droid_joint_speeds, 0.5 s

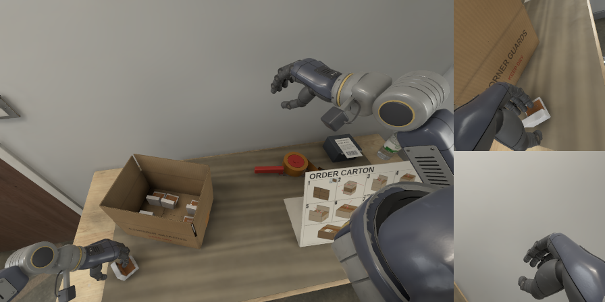R joints 96 68 -59 128 77 -56 11, 442 -288 517, 55 15 -82, 79 21 57, 25, tips 15 26 124, 21 67 126, 4 66 125, -13 67 121, -27 69 109. L joints 79 63 -123 90 87 -48 -52, 338 264 79, -19 14 -97, -39 90 21, 43, tips 15 -18 124, 21 -76 125, 4 -76 126, -13 -76 122, -27 -79 110. Torso joints 743. Base. Head -20 50. Camera 104 -26 800, 60 -22 -77, -34 -94 0

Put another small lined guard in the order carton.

[0.00, 0.00, 0.00, 0.00, 0.00, 0.00, 0.00, 0.74, 0.000, 0.000, 0.000, 0.000, 0.000, 0.000, 0.000, 0.000, 0.000, 0.000, 0.000, 0.000, 0.000, 0.000, 0.000, -0.02, -0.11, -0.03, -0.15, -0.01, 0.05, -0.10, 0.55, 0.000, 0.000, 0.000, 0.000, 0.000, 0.000, 0.000, 0.000, 0.000, 0.000, 0.000, 0.000, 0.000, 0.000, 0.000, 0.000, 0.000, 0.000, 0.000, 0.00, 0.00]
